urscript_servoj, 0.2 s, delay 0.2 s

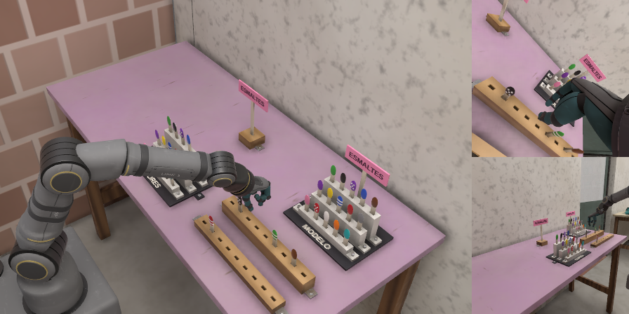R joints 36 17 15 96 16 33 -31, 545 -142 124, 2 1 -100, 100 -2 2, 8, tips 13 25 105, 13 54 106, 6 37 62. Torso joints 452. Base. Camera -12 -828 1046, 44 61 -66, 81 -58 0
servoj([0.6198, 0.2906, 0.2704, 1.6753, 0.2787, 0.5780, -0.5471])
rq_move(230)
set_thumb([0.013, 0.025, 0.105])
set_index([0.013, 0.054, 0.106])
set_middle([0.006, 0.037, 0.062])
set_torso([0.452])
set_base([0.000, 0.000, 0.0000])

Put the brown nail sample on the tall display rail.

servoj([0.7980, 0.5377, 0.2580, 1.3458, 0.3291, 0.7498, -0.7873])
rq_move(229)
set_index([0.012, 0.055, 0.106])
set_middle([0.005, 0.037, 0.062])
